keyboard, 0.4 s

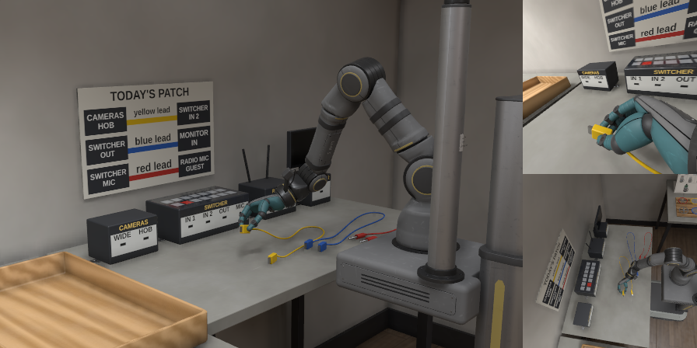R -37 438 1502, -42 58 -70, -80 13 59, 7, tips 12 30 104, 20 49 105, 5 50 105. Base. Camera 522, 0 20 98, 100 0 0

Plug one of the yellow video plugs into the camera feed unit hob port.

> a46 r14 s3 k20 e16 l5 x7 thumb 1 6 -3 index 0 -2 -1 middle 0 -3 -1
